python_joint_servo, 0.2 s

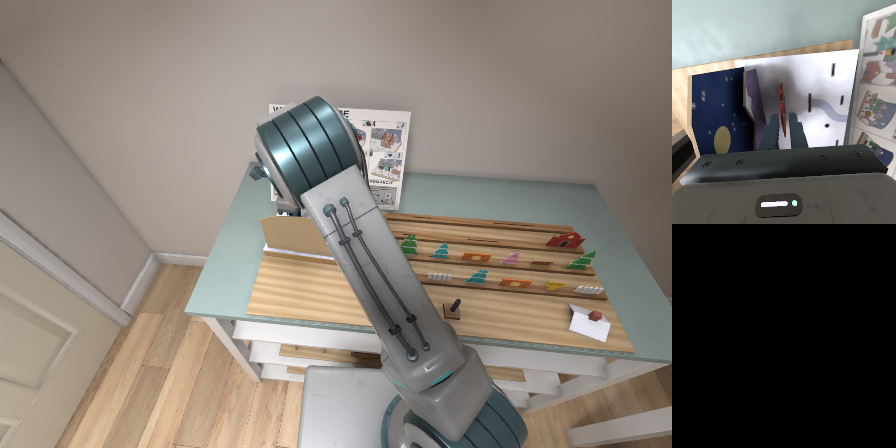R joints -45 45 -21 90 19 48 113, 549 291 904, 1 -1 -100, 99 -11 2, 14. Torso joints 535. Base. Camera 0 154 1542, 64 3 -77, 5 -100 0
arm.servo_j([-0.791, 0.777, -0.370, 1.578, 0.332, 0.839, 1.980])
arm.gripper.move(0.014)
torso.move(0.535)
base.move(0.000, 0.000, 0.000)

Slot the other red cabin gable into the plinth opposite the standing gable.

arm.servo_j([-0.792, 0.759, -0.375, 1.581, 0.326, 0.853, 1.980])
